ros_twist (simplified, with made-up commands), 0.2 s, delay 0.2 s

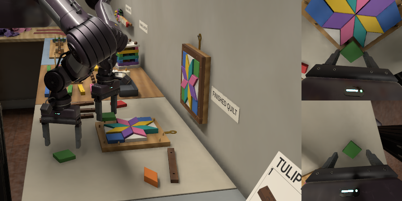R 144 -138 56, 0 0 -100, -93 38 0, 90. L 308 73 62, 0 0 -100, -70 -71 0, 76. Base. Camera 151 -1359 600, 21 92 -32, 98 -22 1

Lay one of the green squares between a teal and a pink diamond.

right_twist: {linear: {x: 0.000, y: 0.004, z: -0.021}, angular: {x: 0.00, y: 0.00, z: 0.00}}
right_gripper: {position: 0.090}
left_twist: {linear: {x: 0.004, y: 0.000, z: -0.014}, angular: {x: 0.00, y: 0.00, z: 0.00}}
left_gripper: {position: 0.071}
cmd_vel: {linear: {x: 0.000, y: 0.000}, angular: {z: 0.00}}
